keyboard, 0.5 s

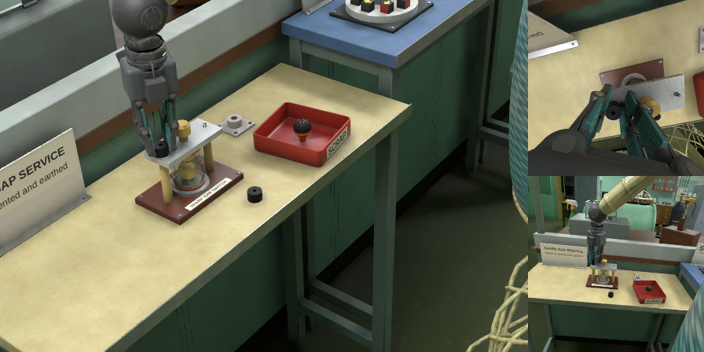R -222 785 1240, -1 100 0, 94 1 35, 24. Base. Camera 918, -3 58 82, 100 6 0

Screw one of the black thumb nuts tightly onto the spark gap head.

> a7 s7 q41 z15
